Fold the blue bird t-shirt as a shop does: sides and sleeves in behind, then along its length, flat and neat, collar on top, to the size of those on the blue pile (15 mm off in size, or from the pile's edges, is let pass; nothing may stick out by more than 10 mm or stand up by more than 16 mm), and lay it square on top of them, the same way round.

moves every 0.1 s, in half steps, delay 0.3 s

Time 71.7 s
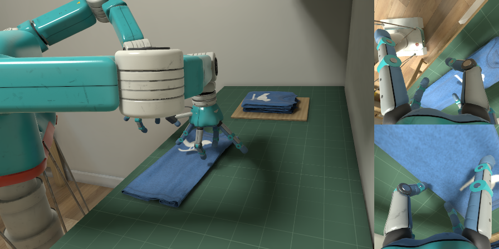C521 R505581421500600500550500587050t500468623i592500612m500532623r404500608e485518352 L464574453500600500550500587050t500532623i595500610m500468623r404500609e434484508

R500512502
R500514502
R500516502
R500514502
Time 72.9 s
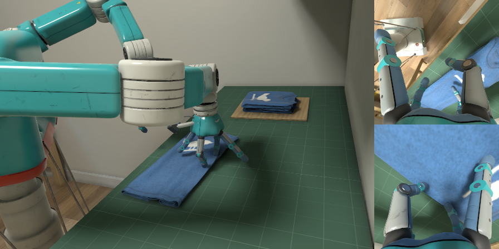C521 R505587422500600500549500587050t500468623i592500612m500532623r404500608e485522353 L464574453500600500550500587050t500532623i595500610m500468623r404500609e434484509

R498506500
R498506500
R498504500
R498504500
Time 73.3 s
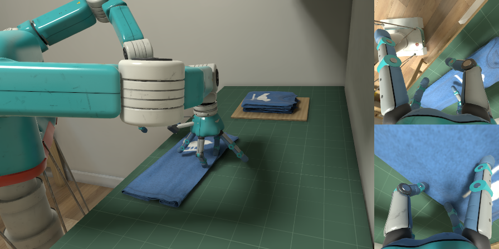C521 R505588422500600500549500587050t500468623i592500612m500532623r404500608e485522353 L464574453500600500550500587050t500532623i595500610m500468623r404500609e434484509

R498506500
hold
L500498500
hold
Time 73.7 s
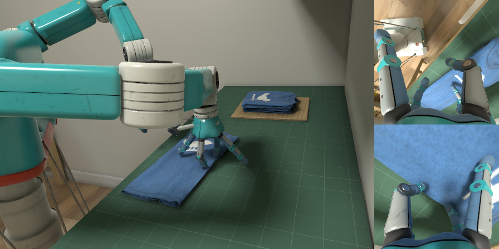C521 R505589422500600500549500587050t500468623i592500612m500531623r404500608e485522353 L464574453500600500550500587050t500532623i595500610m500468623r404500609e434484509

hold
hold
hold
hold
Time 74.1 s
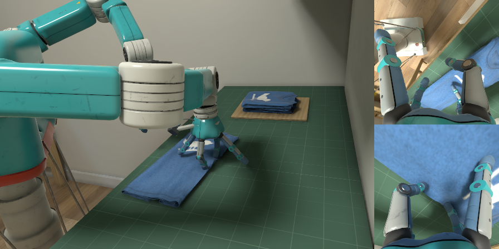C521 R505589422500600500549500587050t500468623i592500612m500531623r404500608e485523354 L464574453500600500550500587050t500532623i595500610m500468623r404500609e434484509

R498506500t500505499m500494499
Rt500514495i502500498m500481494r502500502
Rt500522491i499500501m500470487r505500504
Rt500520491i497500503m500473487r505500505
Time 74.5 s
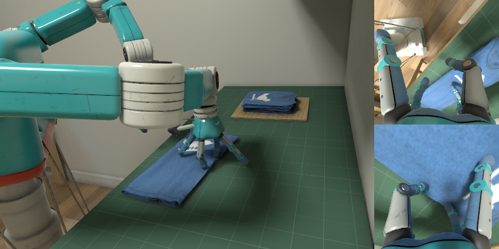C521 R505589422500600500549500587050t500468623i592500612m500531623r404500608e485523354 L464574453500600500550500587050t500532623i595500610m500468623r404500609e434484509

Rt500511497i496500503m500486494r505500504
R498498500t500501502i496500503m500500503r505500504
R498502500t500498504i496500503m500505505r507500505
R498504500t500498503m500505505
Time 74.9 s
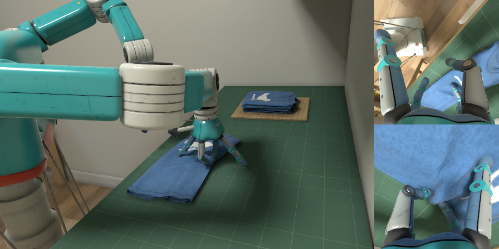C521 R505590422500600500549500587007t500487616i590500614m500507614r407500612e485523354 L464574453500600500550500587050t500532623i595500610m500468623r404500609e434484509

R498506500t500499503i498500501m500503504r502500501
Rt500500503i500500499r498500498
Rt500498503i502500498m500503503r494500496
Rt500493503i504500497m500508503
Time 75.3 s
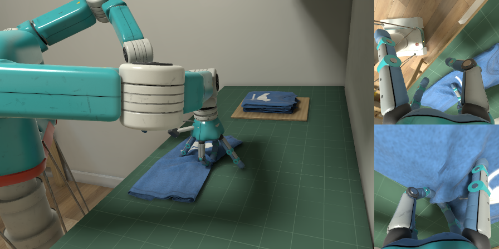C521 R505590422500600500549500587009t500487618i586500617m500509617r416500618e485523354 L464573453500600500550500587050t500532623i595500610m500468623r404500609e434484509

R498506500t500488503i509500494m500514504r489500492
Rt500486504m500515504r493500495
R498506498t500485504m500516504
Rt500486504m500515504r496500497
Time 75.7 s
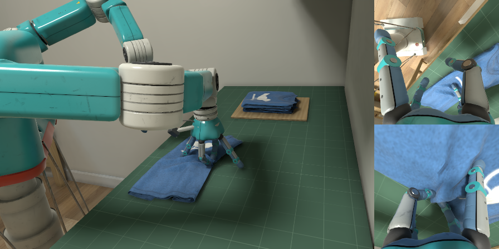C521 R505590422500600500549500587008t500489620i584500618m500510619r414500617e485523354 L464573453500600500550500587050t500532623i595500610m500468623r404500609e434484509

R499506496t500486504m500514503r496500496
Rt500488504i503500497m500513503
R497506497t500500501i505500495m500498500
Rt500513495i504500497m500480492r499500499
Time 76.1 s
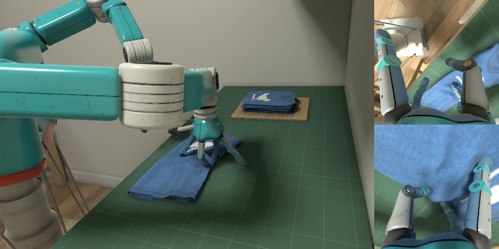C521 R505590422500600500549500587028t500479621i590500614m500521621r408500612e485523354 L464574453500600500550500587050t500532623i595500610m500468623r404500609e434484509

Rt500525487i501500499m500464479r501500501
R498504498t500529481i498500501m500461470r503500502
R500500500t500520487i495500504m500473479r504500503
R498500500t500512494i495500504m500483490r505500503
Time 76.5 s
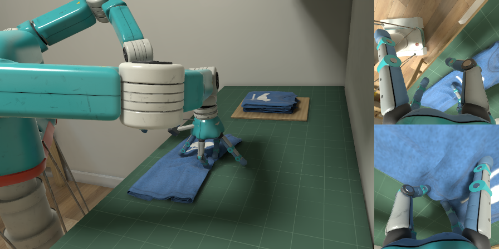C521 R505590422500600500549500587030t500478622i591500613m500522621r408500612e485523354 L464574453500600500550500587050t500532623i595500610m500468623r404500609e434484509

R498502500t500507498i494500504m500489496r506500504
R498504500t500504500m500494499r506500504
R498506500t500503500m500497500r506500503
Rt500502501i495500503m500499502r505500503
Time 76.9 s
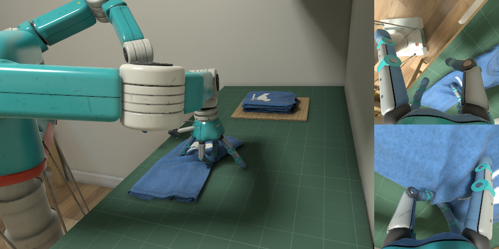C521 R505591422500600500549500587003t500490616i590500614m500506615r411500615e485523354 L464574453500600500550500587050t500532623i595500610m500468623r404500609e434484509

Ri497500502m500500502r502500501
R498506500t500498502i504500498m500505503r494500496
R498506500t500493503i510500493m500510504r489500493
Rt500491504m500511504r489500492
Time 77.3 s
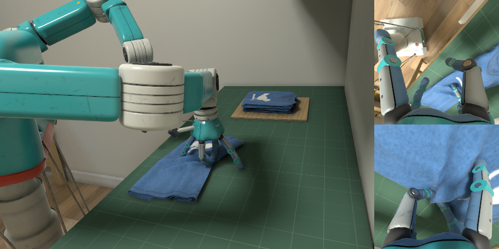C521 R505590422500600500549500587004t500489619i584500617m500507617r419500619e485523354 L464573453500600500550500587050t500532623i595500610m500468623r404500609e434484509

R498504500t500489504m500512504r489500492
Rt500489505i504500496m500512505
Rt500491505i504500497m500509505
Rt500500501m500499500r499500499
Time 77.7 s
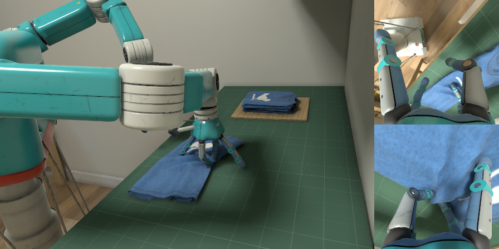C521 R505590422500600500549500587009t500489619i591500613m500511620r411500614e485523354 L464574453500600500550500587050t500532623i595500610m500468623r404500609e434484509

Rt500508497i501500499m500487494r502500502
R497506495t500514492i496500503m500478487r505500504
Rt500519488i495500504m500472480r505500504
Rt500518487i495500504m500474479r505500504
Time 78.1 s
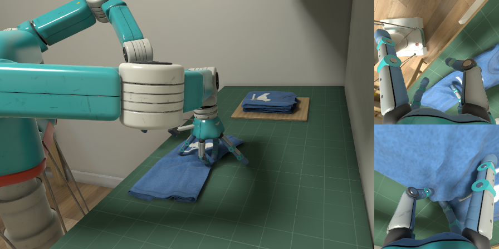C521 R505590422500600500549500587017t500485622i594500610m500515622r404500609e485523354 L464573453500600500550500587050t500532623i595500610m500468623r404500609e434484509

R498502500t500516489i495500504m500476481r505500504
R498504500t500515490i494500504m500478483r505500504
Rt500514491i494500504m500479484r506500504
R498504500t500513492i494500504m500480486
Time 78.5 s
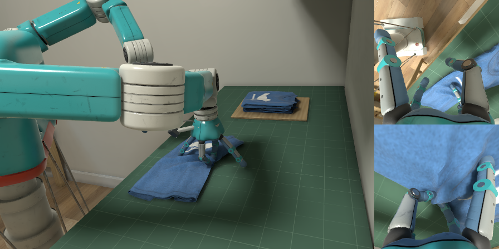C521 R505590422500600500549500587003t500491618i591500613m500507618r409500613e485523354 L464574453500600500550500587050t500532623i595500610m500468623r404500609e434484509

R498506500t500512493i494500503m500481487
Rt500512494i495500503m500483489r503500502
Rt500519486m500473477r504500502
Rt500523483i495500502m500469471
